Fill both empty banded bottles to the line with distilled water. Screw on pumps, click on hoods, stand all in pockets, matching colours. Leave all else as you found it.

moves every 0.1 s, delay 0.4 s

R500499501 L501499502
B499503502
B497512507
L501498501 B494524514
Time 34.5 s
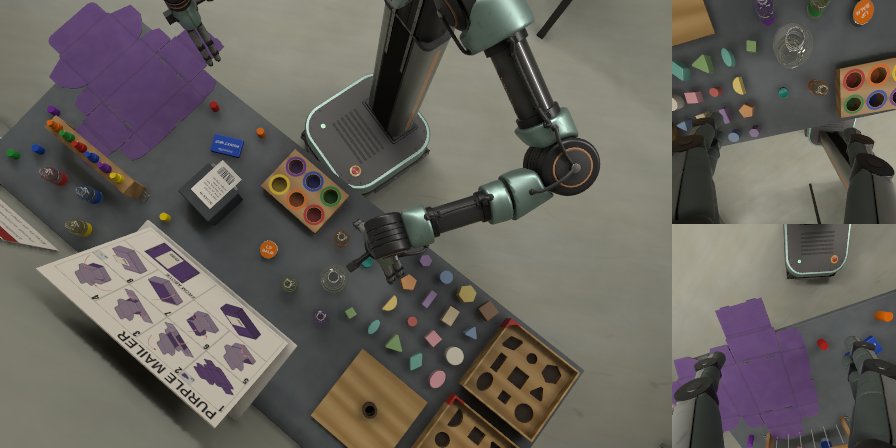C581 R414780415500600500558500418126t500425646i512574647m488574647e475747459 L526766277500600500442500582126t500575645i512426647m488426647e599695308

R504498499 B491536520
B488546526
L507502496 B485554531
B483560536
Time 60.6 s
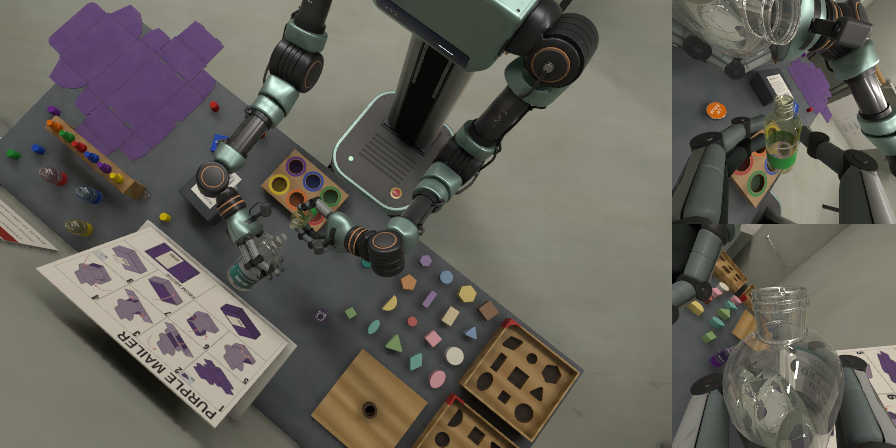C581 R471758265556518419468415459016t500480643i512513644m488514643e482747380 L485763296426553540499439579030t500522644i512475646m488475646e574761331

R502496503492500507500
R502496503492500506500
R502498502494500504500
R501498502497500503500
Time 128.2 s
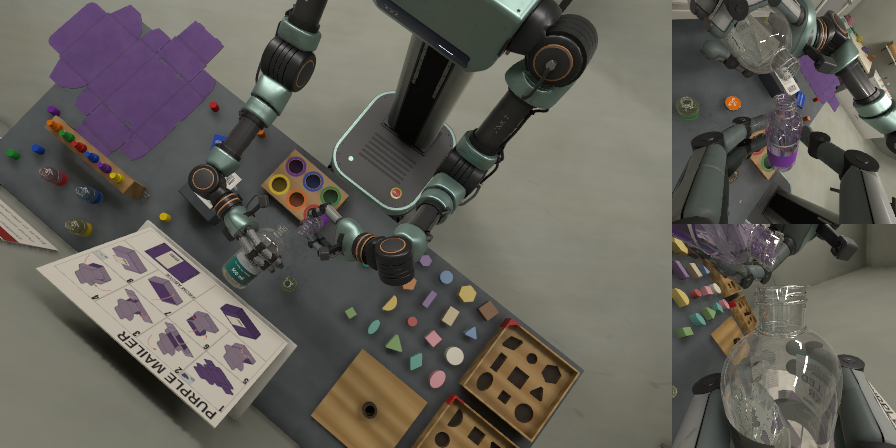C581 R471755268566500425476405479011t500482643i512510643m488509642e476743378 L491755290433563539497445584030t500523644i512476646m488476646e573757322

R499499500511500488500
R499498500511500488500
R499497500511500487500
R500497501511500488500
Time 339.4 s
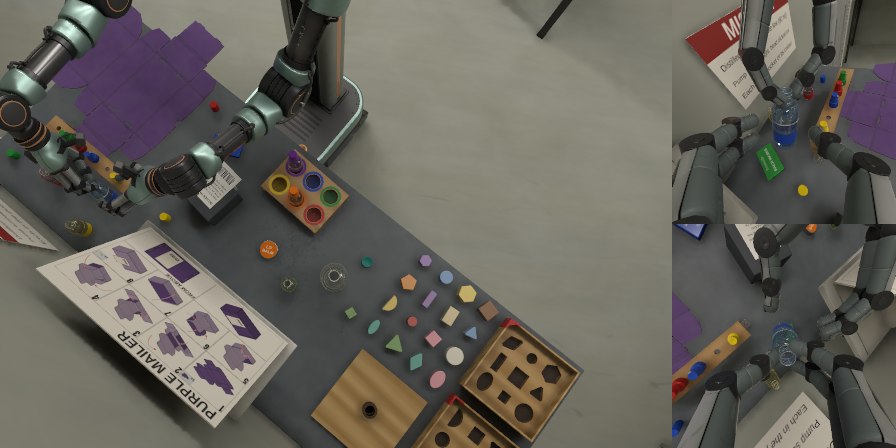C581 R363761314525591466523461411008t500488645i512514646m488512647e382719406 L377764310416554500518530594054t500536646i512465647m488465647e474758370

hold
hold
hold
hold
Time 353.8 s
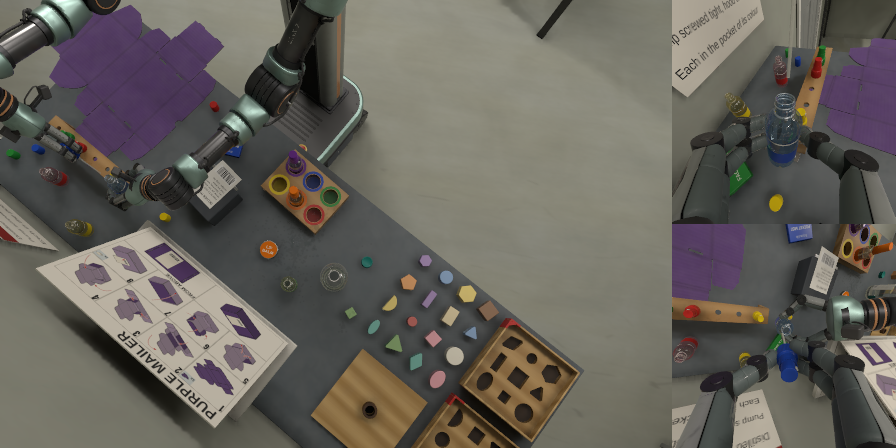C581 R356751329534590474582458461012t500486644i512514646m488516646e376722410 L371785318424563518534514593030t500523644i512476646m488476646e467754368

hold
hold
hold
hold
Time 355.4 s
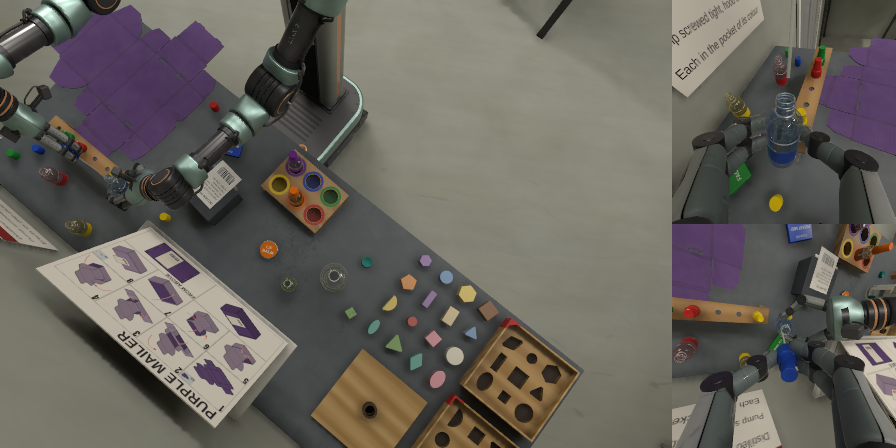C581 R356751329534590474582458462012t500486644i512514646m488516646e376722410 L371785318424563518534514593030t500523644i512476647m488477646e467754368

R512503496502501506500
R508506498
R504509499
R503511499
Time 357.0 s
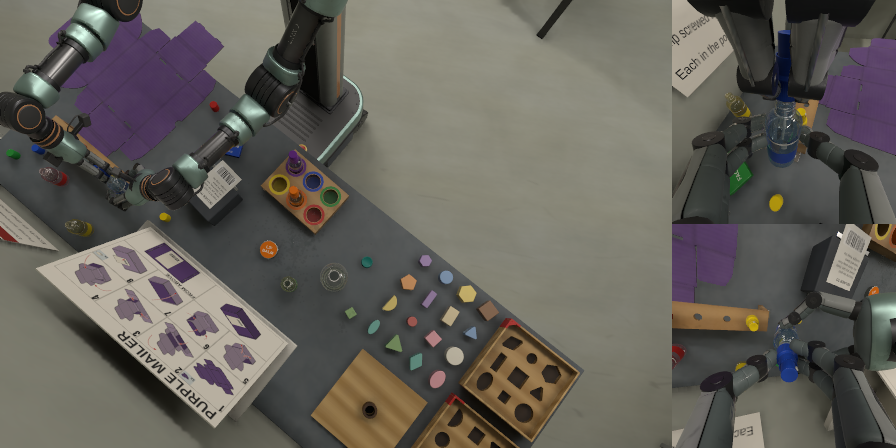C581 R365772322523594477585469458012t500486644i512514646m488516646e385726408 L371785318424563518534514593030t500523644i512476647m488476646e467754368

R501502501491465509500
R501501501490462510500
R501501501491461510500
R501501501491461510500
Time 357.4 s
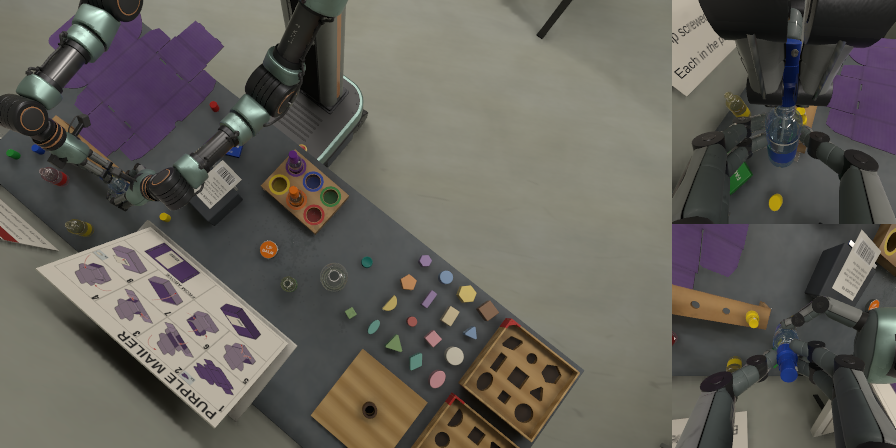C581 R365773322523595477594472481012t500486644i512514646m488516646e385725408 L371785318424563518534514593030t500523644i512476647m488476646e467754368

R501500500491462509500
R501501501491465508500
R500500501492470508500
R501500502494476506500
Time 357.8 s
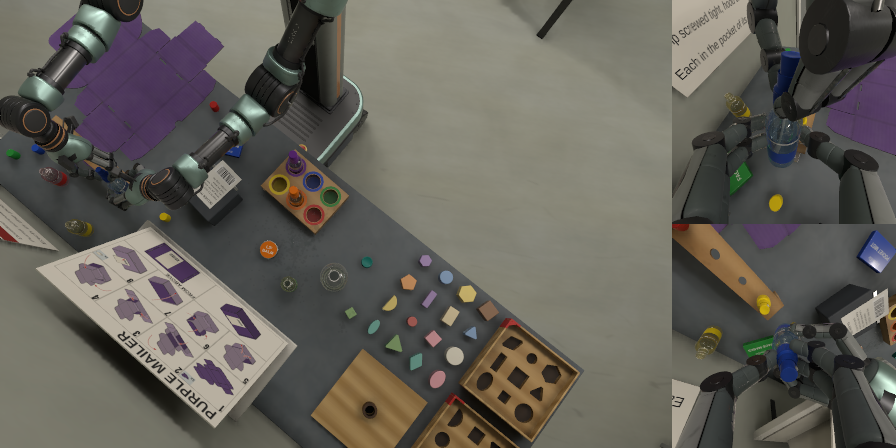C581 R365774321523595477594485531012t500486644i512514646m488516646e385725408 L371785318424563518534515593030t500523644i512476647m488476646e467754368

R501499502497486504500
hold
hold
R501499502499499500500
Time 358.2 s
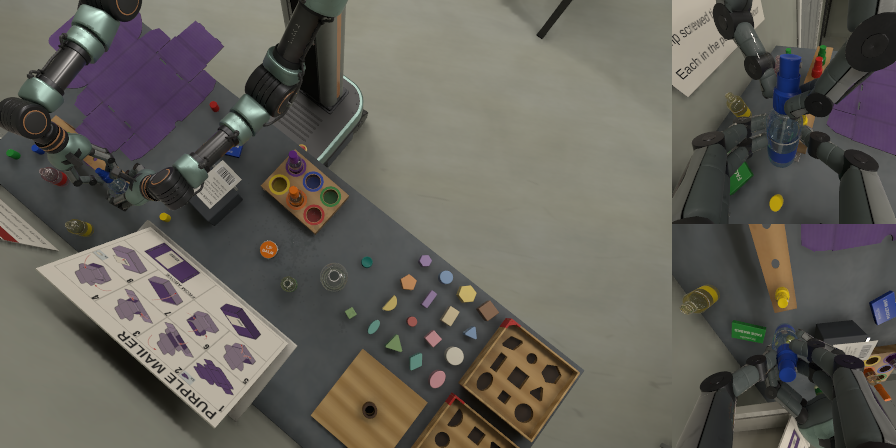C581 R365774321523594477569501573012t500485644i512514646m488515646e385725407 L371785318424563517533515593030t500524645i512477646m488477646e467754369

hold
hold
Rt500526487i500476488
hold
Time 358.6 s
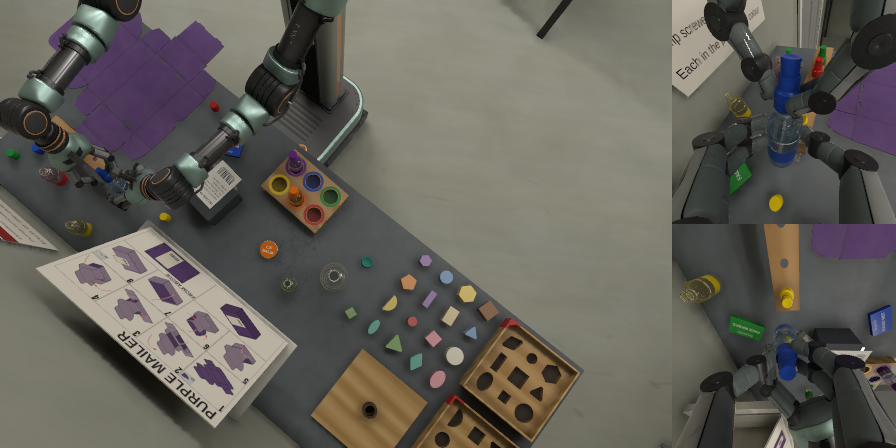C581 R365774321523595477566502575012t500485645i512515646m488514646e385724407 L371785318424563517533515593030t500524645i512477646m488477646e467754369

R500499502501502500500
R500500502503513497500
R500499503506527494500
R501500503510540490500
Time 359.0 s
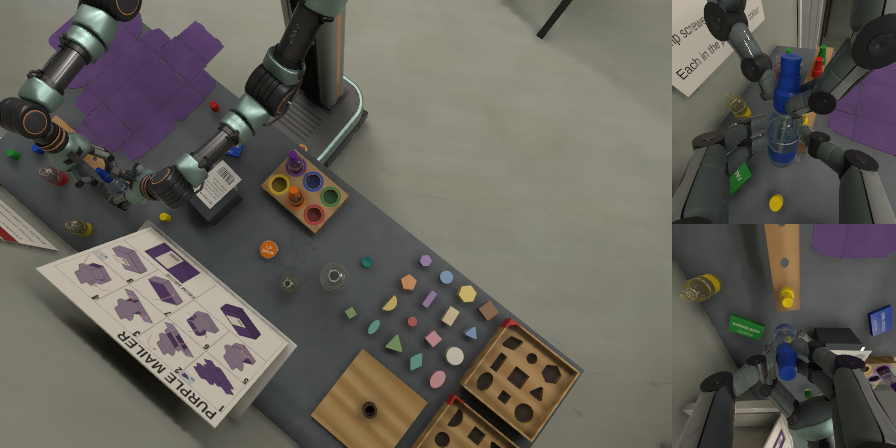C581 R365774321523594477565502576012t500485645i512515646m488514645e385725407 L371785318424563517533515593030t500524645i512477646m488477646e467754369

R501499503512548488500t500528486
R501499503512552487500
R501499503513554487500
R501499503513554487500
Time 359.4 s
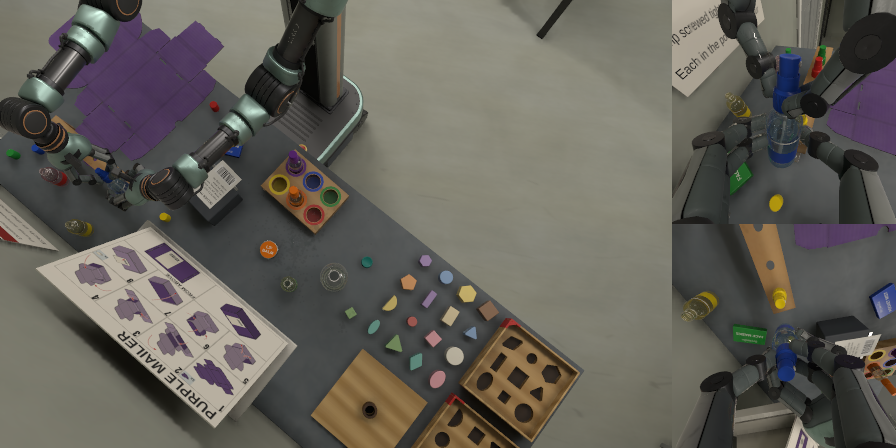C581 R365774321523595477587490549012t500485645i512513645m488514645e385725407 L371785318424563518534515593030t500523645i512476646m488477646e467754368

R501499503513553487500
R502499503513554487500
R502499502513553487500
R502499502513553487500t500528485i500479490m500477489
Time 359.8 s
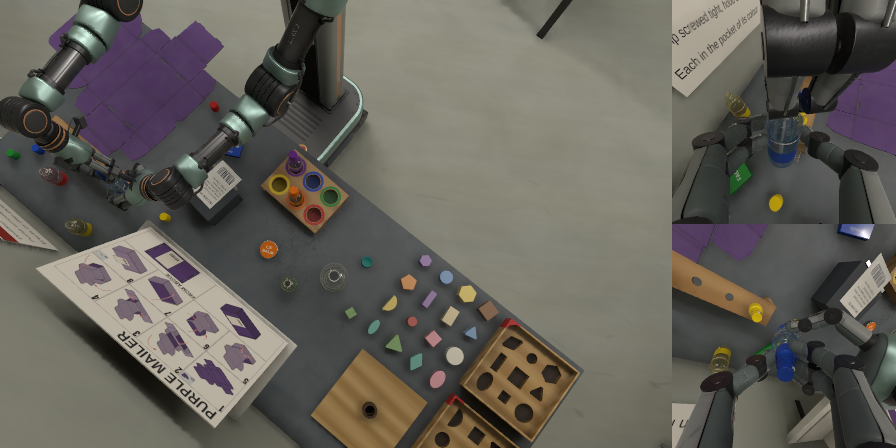C581 R365774322523594477592471474012t500485645i512513645m488514645e385725408 L371785318424563518534514593030t500523645i512476646m488477646e467754368

R501499502513555487500
R501498502513554487500
R501498502513555487500
R501498501513554487500
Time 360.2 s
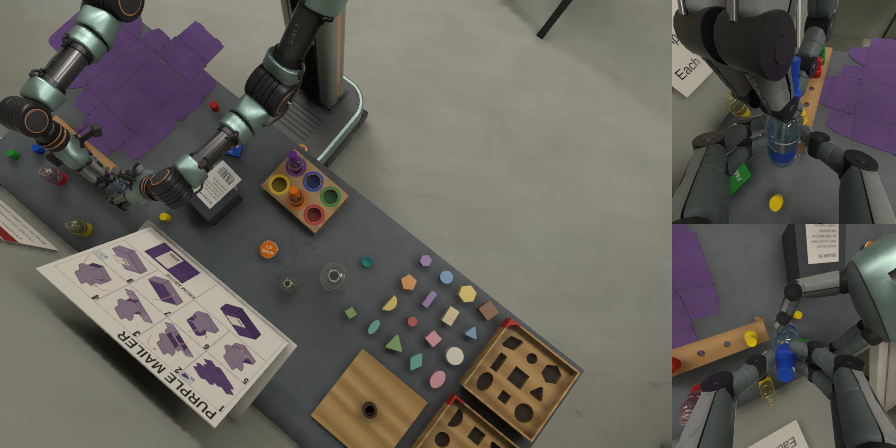C581 R366774322523594477542469415012t500485645i512513645m488514645e386726408 L371785318424563518534515593030t500523645i512476646m488477646e467754368

R501499501513553487500
R501499501513553487500
R501498501513554487500
R501498501513554487500
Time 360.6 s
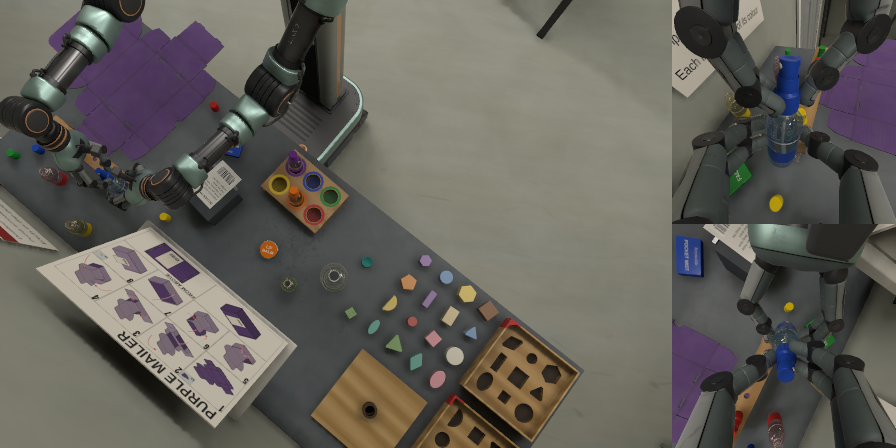C581 R366774322523595477466486407012t500485645i512513645m488514646e386726408 L371785318424563518534515593030t500523645i512476646m488477646e467754368

R501498501513555487500
R500498501513555487500
R500498501513554487500
R500498501513554487500
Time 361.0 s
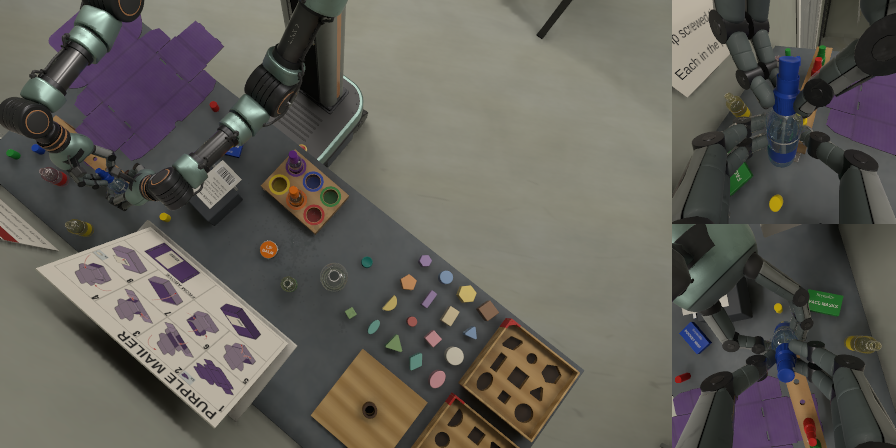C581 R366774321523595477411511456012t500485645i512513645m488514646e386725407 L371785318424563518534514593030t500523645i512476646m488477646e467754368

R500499502513554487500
R499499502513553487500
R499499502513554487500
R499498502513555487500
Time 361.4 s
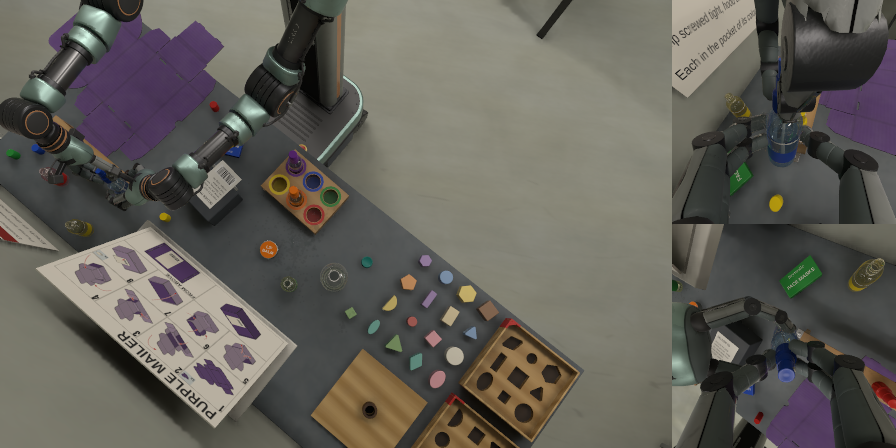C581 R366774321523594477411530533012t500485645i512513645m488514646e385725407 L371785318424563518534514593030t500523645i512476646m488477646e467754368

R500498502513553487500
R500498503512547489500
R500499503510537491500
R500499503506522495500
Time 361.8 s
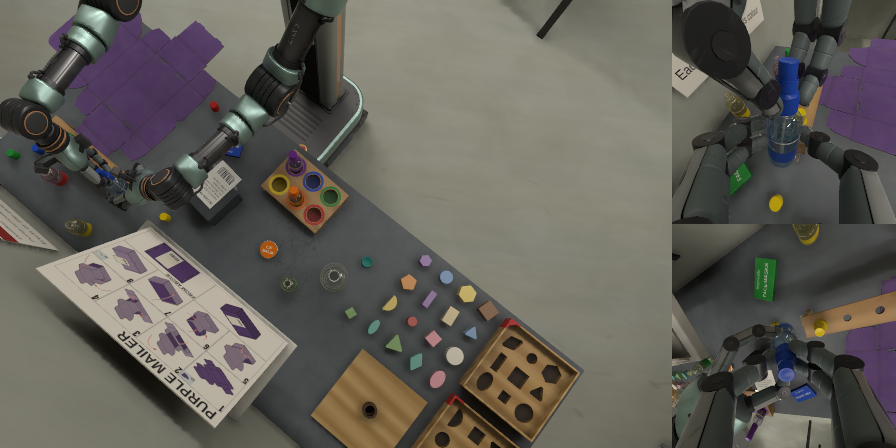C581 R366774321523594477465531588012t500485645i512513645m488514646e385725407 L371785318424563518534514593030t500523645i512476647m488477646e467754368

R500498502502509498500
hold
hold
hold
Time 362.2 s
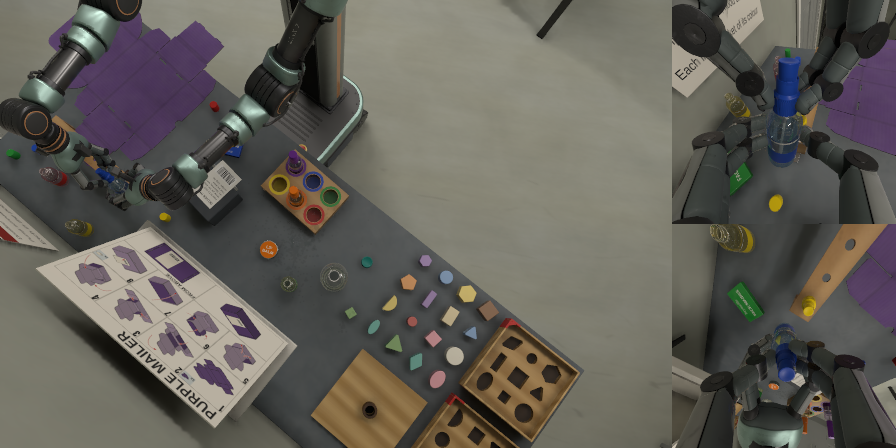C581 R365774321523595477518519597012t500485645i512513645m488514646e385724407 L371785318424563518534514593030t500523645i512476647m488477646e467754368

hold
R501498503500498500500t500521490i500485494m500484493
R501498503499495501500t500506498i500496499m500495499
R500499502498491503500t500499500i500501500m500501500
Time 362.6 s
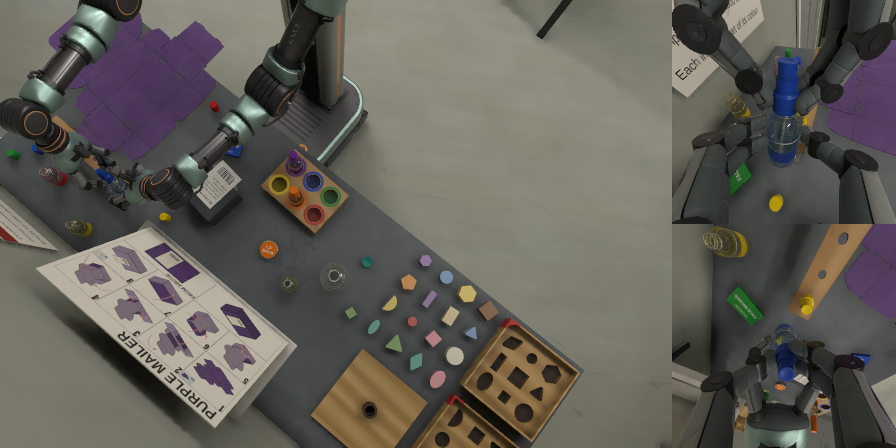C581 R365774321523594477519519596012t500485645i512513645m488514646e385724407 L371785318424563518534514593030t500523645i512476647m488477646e467754368

R501499502496486504500t500498500i500502500m500502500
R501498502495477505500t500497499i500502499m500503499
R501498502493469507500t500496499i500503499m500504499 L501498501500500500500
R501498502490461510500t500493500i500506500m500507500
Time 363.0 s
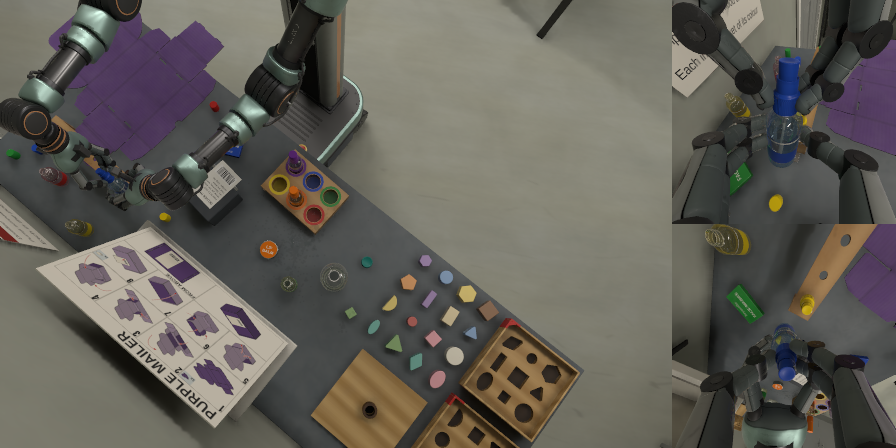C581 R365774321523595477513521597015t500483646i512515646m488516646e385724407 L371785318424563518534514593030t500523645i512476647m488477646e467754368

R502499502488454512500t500495501i500506501
R503499502487449513500m500503501
R502499503488448513500t500499500
R502499503488447513500
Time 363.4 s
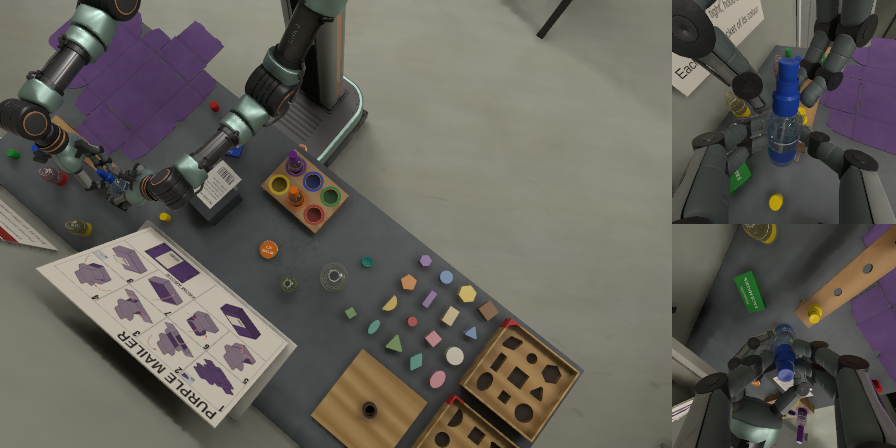C581 R365774321523595477471529591024t500478645i512519646m488520646e385724407 L371785318424563518534514593030t500523645i512476647m488477646e467754368

R502498503488449512500i500501500
R502498503487448512500
R501499503487448512500
R500499503487448513500
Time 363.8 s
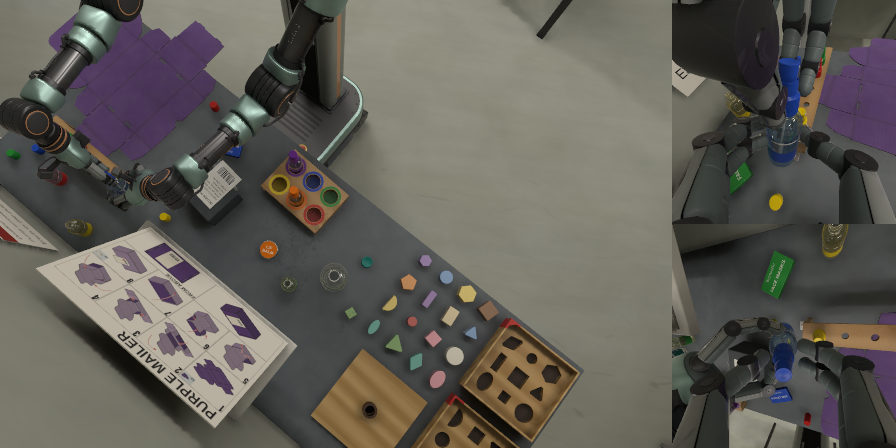C581 R366774321523595477415531542031t500475646i512522646m488523647e385725407 L371785318424563518534514593030t500523645i512476647m488477646e467754368

R500499503487448513500
R501499502487449512500
R501499502487449512500
R500499503487449513500
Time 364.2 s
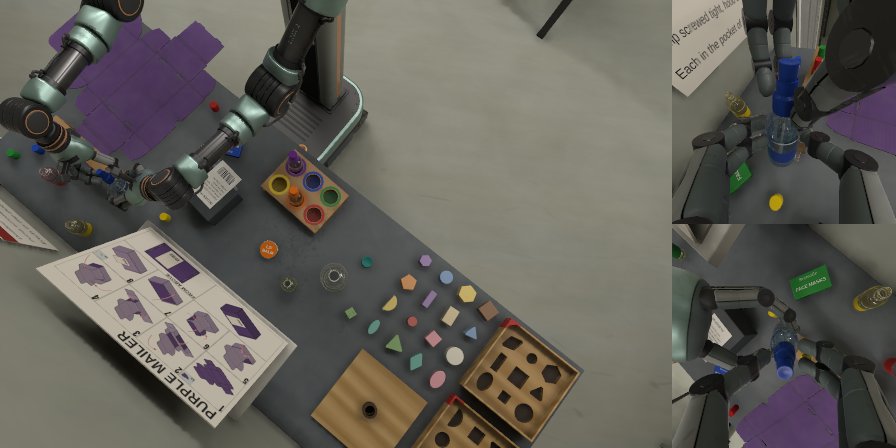C581 R366774321523595477406515468031t500475645i512523646m488523647e386725407 L371785318424563518534514593030t500523645i512476647m488477646e467754368

R500499503488450513500
R500499502489456511500
R500499502491463509500t500504500i500496500m500496500
R500499502493472507500t500505500i500495500m500495500
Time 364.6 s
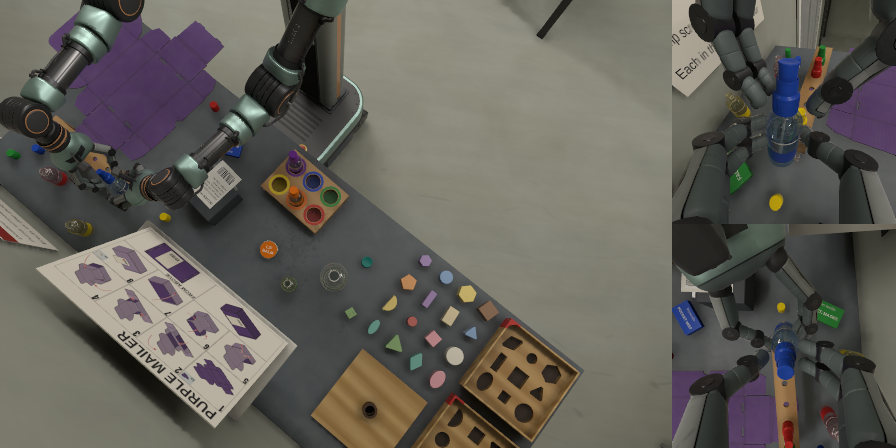C581 R366774322523594477451491413031t500475645i512523646m488523647e386726408 L371785318424563518534514593030t500523645i512476647m488477646e467754368

R501499502495479505500t500505500m500495500
R501499502497486504500t500505500i500495500m500495500
R501499502498492502500t500505500i500495500m500495500
R501499502499499500500t500505500i500498500m500495500
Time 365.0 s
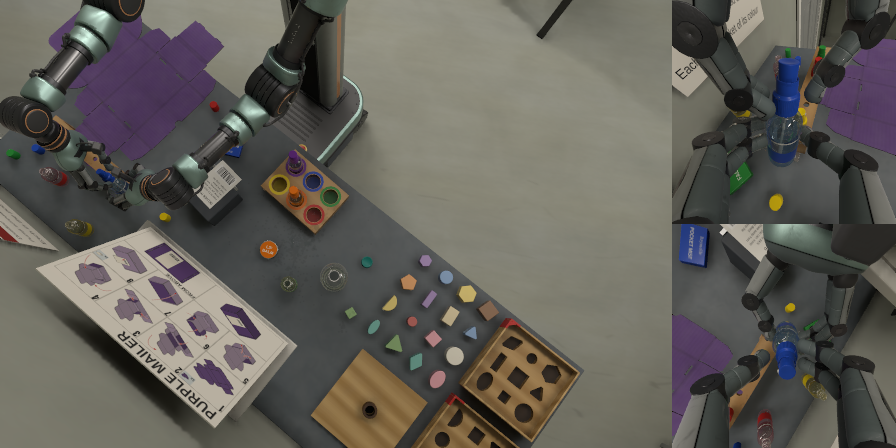C581 R366774322523594477504476403025t500478645i512521647m488521647e386726408 L371785318424563518534514593030t500523645i512476647m488477646e467754368

R501499502500503499500t500502500i500501500m500501500
Rt500511496i500491497m500491497
R501499502t500522489i500481492m500482492
Rt500529483i500474488m500475488
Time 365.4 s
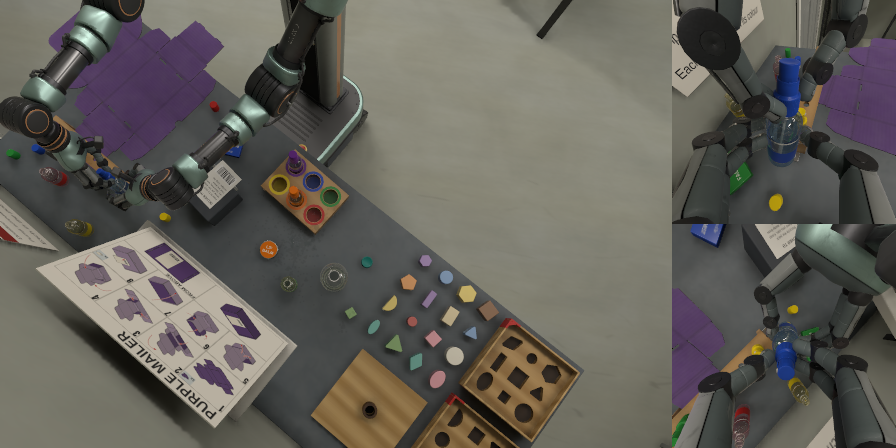C581 R366774322523594477517473405017t500483646i512517647m488517647e386726408 L371785318424563518534514593030t500523645i512476647m488477646e467754368

hold
hold
hold
R501498502504513497500
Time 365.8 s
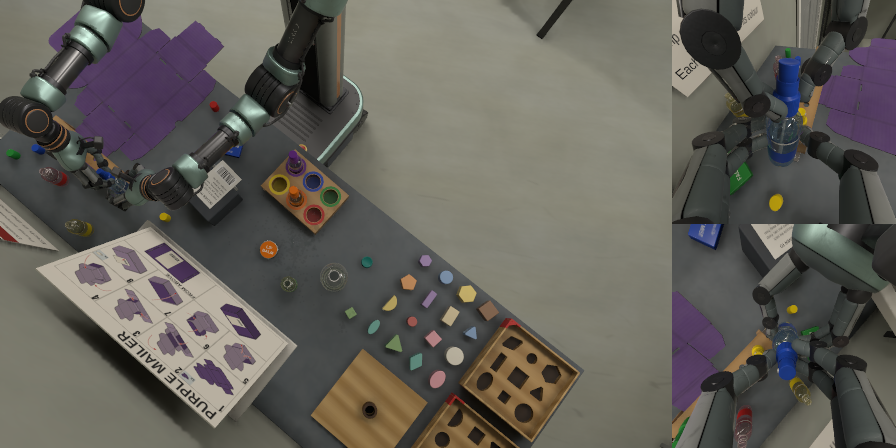C581 R366775322523594477515473405012t500486645i512516646m488515646e386726408 L371785318424563518534514593030t500523645i512476646m488477646e467754368

R501498502507527494500
R501498502510539491500
R502498502511545489500
R502498502511548488500
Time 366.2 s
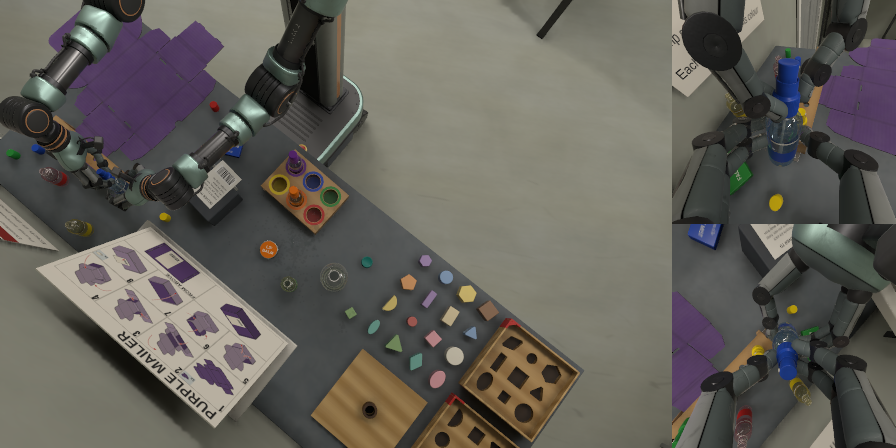C581 R366775322523594477508474404012t500486644i512516646m488515646e386726408 L371785318424563518534514593030t500523645i512476647m488477646e467754368

R501498502512549488500
R501498501512547489500
R501498501511543490500
R501498501509540490500
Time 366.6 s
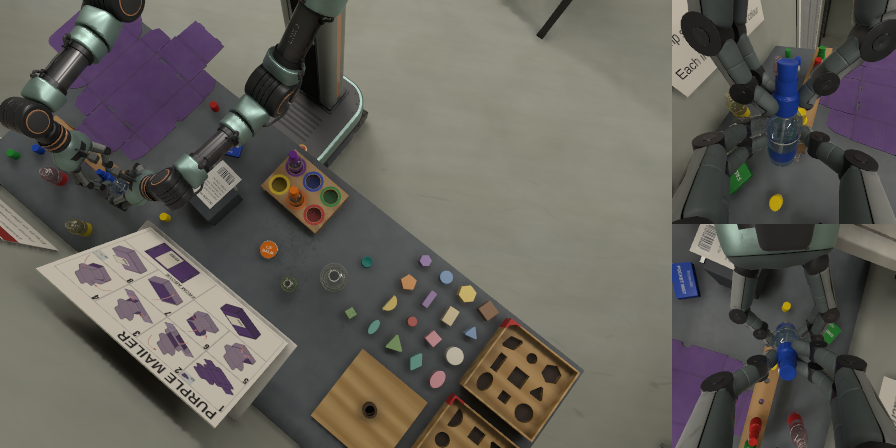C581 R366774322523594477450491414012t500486644i512516646m488515646e386726408 L371785318424563518534514593030t500523644i512476647m488477646e467754368

R501498501509540490500
R500498501509540490500
R500497501510540490500
R500498501510539490500
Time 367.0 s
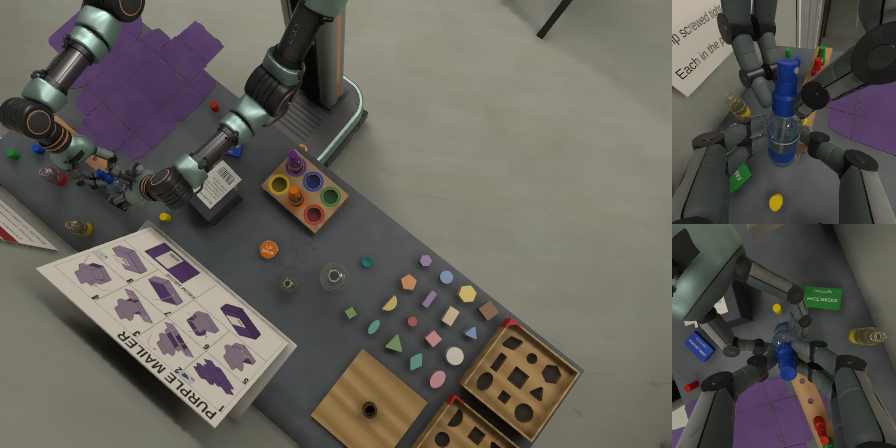C581 R367774321523595477412510454012t500486644i512516646m488515646e386726407 L371785318424563518534514593030t500523644i512476647m488477646e467754368

R500498501510540491500
R500498502509539491500
R500498502509539491500
R499498502510540490500
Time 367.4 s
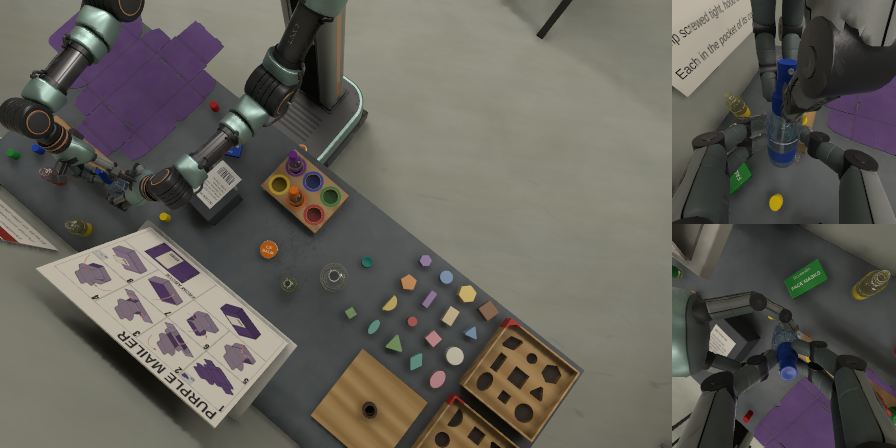C581 R367774321524594477405528517012t500486644i512516646m488515646e386725407 L371785318424563518534514593030t500523644i512476647m488477646e467754368

R499498502510538490500
R500498502507529493500
R500498502505520495500
R501499502499498500500 L501499501500500500500i500526489m500525490
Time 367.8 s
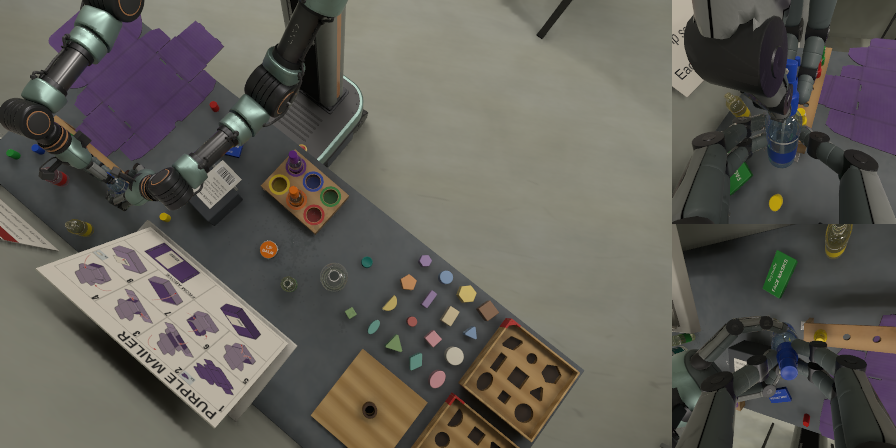C581 R366774321523594477434533568012t500486644i512516646m488515646e386725407 L371785318425563518534514593029t500522644i512476647m488476646e467754368

R501499503498491502500
hold
hold
hold
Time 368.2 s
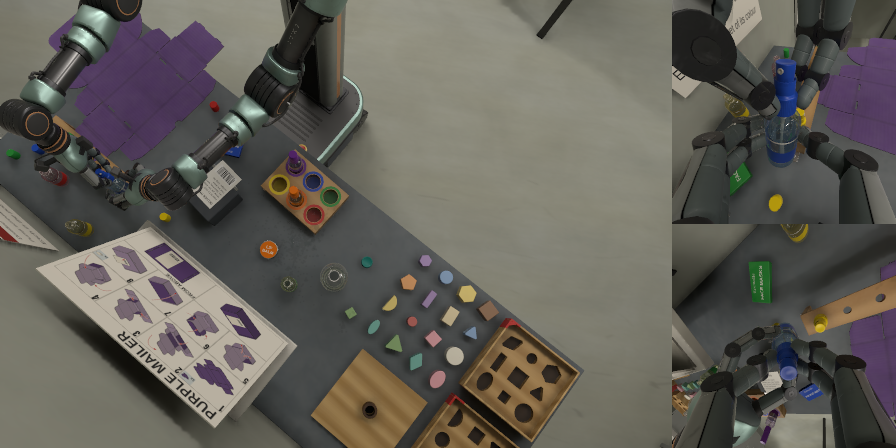C581 R366774320523594477458531585012t500486644i512515646m488515646e385724407 L371785318425563519535514593029t500521643i512475648m488475647e467753368

hold
hold
hold
hold
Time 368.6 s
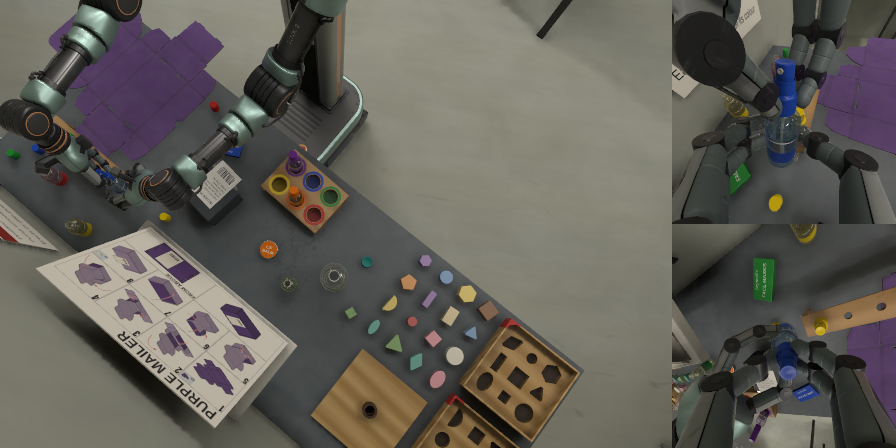C581 R366774320523594477449532580012t500486644i512515646m488514646e385724407 L371785318425563519536514592029t500521643i512475647m488475647e467753368

hold
hold
hold
Rt500525486i500478490m500480491
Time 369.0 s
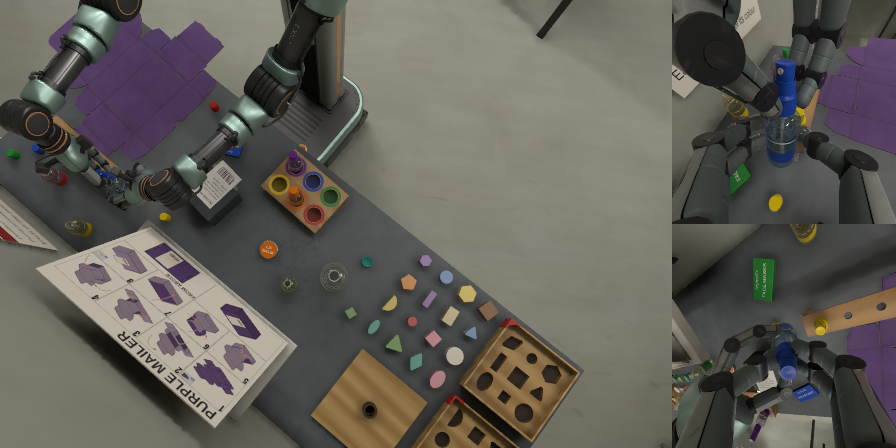C581 R366774320523594477449532580012t500486644i512515646m488514646e385724407 L371785318425563519536514592029t500521643i512475647m488475647e467753368

Rt500512495i500490497m500491497
Rt500499500i500501500m500501500
Rt500499500i500502500m500502500
Rt500498500i500503500m500503500
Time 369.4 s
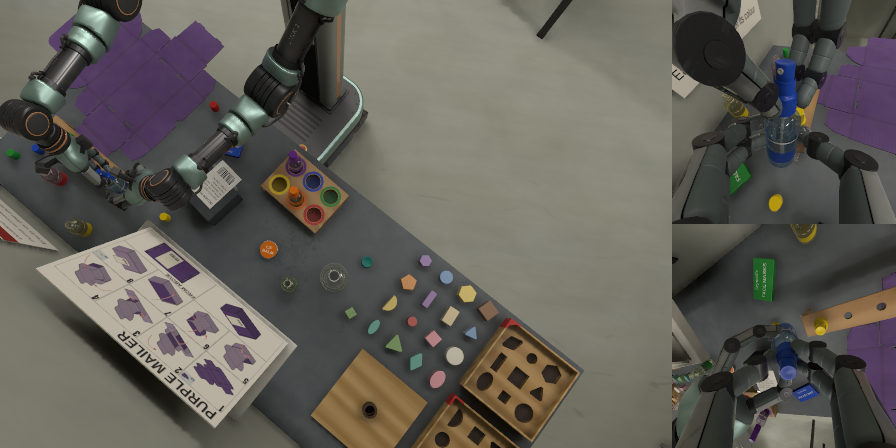C581 R366774320523594477449532580012t500486644i512515646m488514646e385724407 L371785318425563519536514592029t500521643i512475647m488475647e467753368

Rt500498500i500504500m500503500
Rt500493500i500508500m500507500
Rt500491500m500507500
Ri500504500
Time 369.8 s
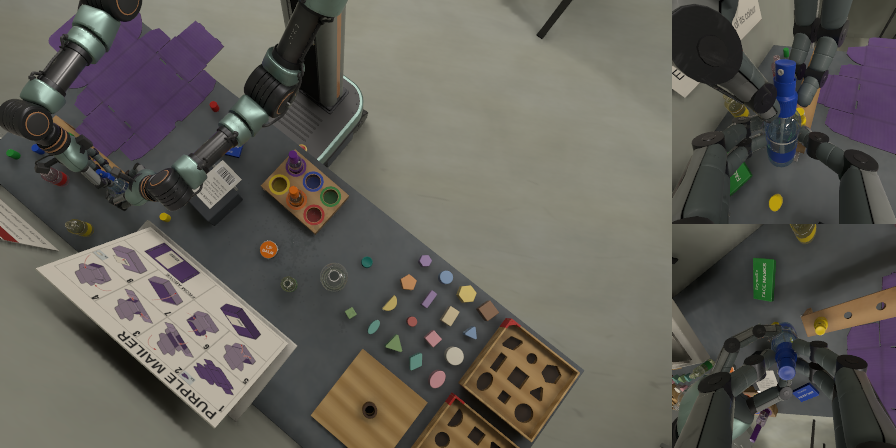C581 R366774320523594477450532580017t500483645i512517647m488517646e385724407 L371785318425563519535514593029t500521644i512475647m488476646e467753368

R501498502t500497500
hold
Rt500501500
hold
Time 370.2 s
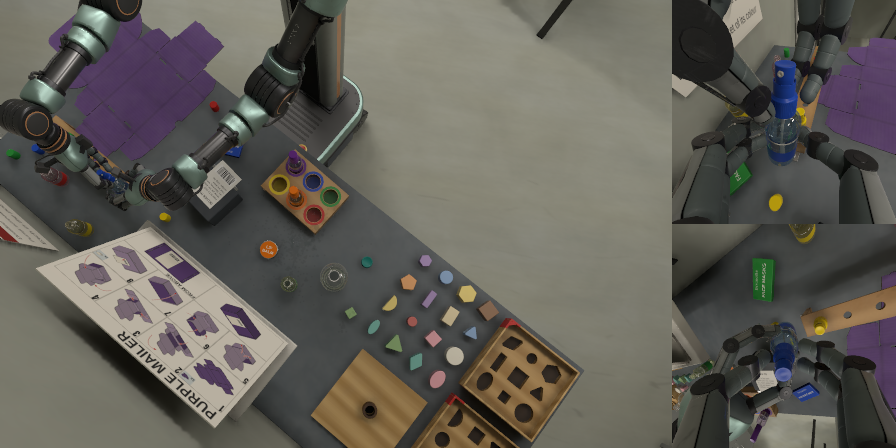C581 R366774321523595477450532581033t500474645i512525647m488524646e385724407 L371785318425563519535514593029t500522644i512475647m488476646e467753368

R500495503
R498489504
R495478507
R492467510
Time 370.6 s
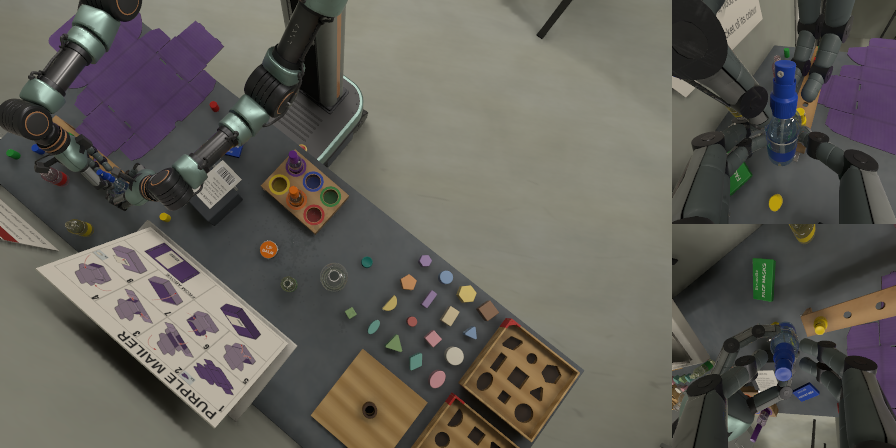C581 R366774321524594477450532581034t500474645i512525647m488525646e385724407 L371785318425563519535514593029t500522644i512475647m488476646e467753368

R484474519501500502500
R474490528503499504500
R468508535505498505500 L502495504
R465517537506498506500 L504490507
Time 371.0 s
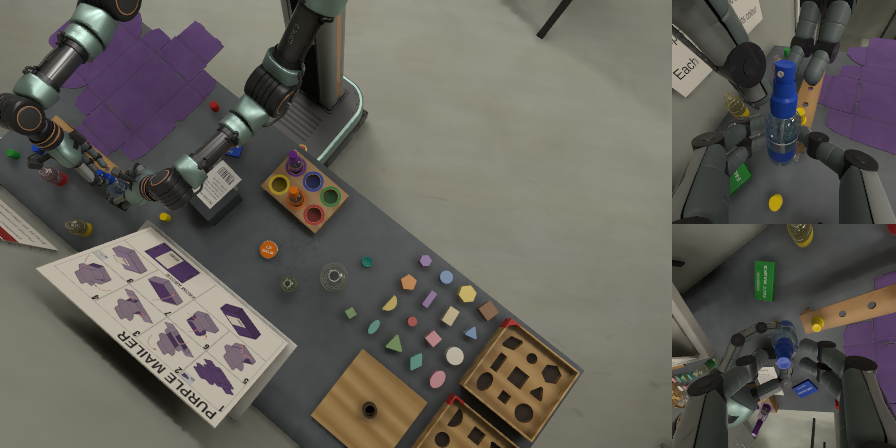C581 R364766322523594477450532581033t500474645i512525647m488525646e384724407 L371785318425563519535514593029t500522644i512475647m488476646e467753368

R466522539506498507500 L508481512
R467522541506498507500 L513471518
R470520541507499507500 L517467522
R470519543508499507500 L518465523
